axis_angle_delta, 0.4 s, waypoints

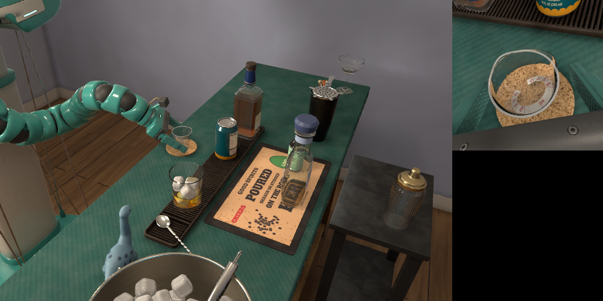R 656 123 33, 69 37 -62, 47 -88 0, 96. Camera 1197 -767 722, -33 75 -58, 90 43 4

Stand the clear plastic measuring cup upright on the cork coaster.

position: -0.5 -0.3 4.2; gripper: 11.0
